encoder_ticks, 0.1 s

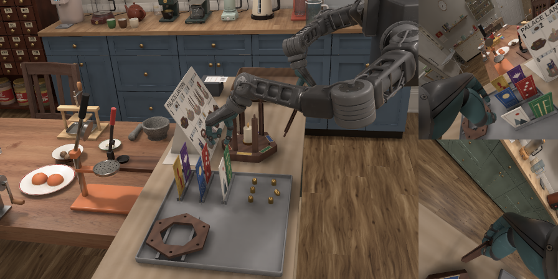R joints 46 61 -67 133 -96 82 71, 317 -158 192, 39 20 -90, -92 20 -35, 3, tips 16 37 125, 24 56 125, 7 55 127, -10 43 56. L joints 79 58 -88 104 52 -60 56, 599 260 250, 0 0 -100, -100 0 0, 15, tips 15 -26 124, 15 -68 125, 6 -43 74, -10 -40 66. Torso joints 514. Base. Camera 434 1578 988, 13 -87 -48, -99 -11 -7
2576,2743,1286,3564,958,2982,2852,3,16,37,125,24,56,125,7,55,127,-10,43,56,2942,2711,1041,3236,2642,1368,2687,15,15,-26,124,15,-68,125,6,-43,74,-10,-40,66,514,0,0,2048

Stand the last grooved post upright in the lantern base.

2583,2712,1292,3525,959,2973,2826,0,16,54,119,22,48,122,6,45,121,-10,43,56,2943,2711,1042,3233,2643,1368,2685,15,15,-26,124,15,-68,125,7,-43,74,-10,-40,66,514,0,0,2048
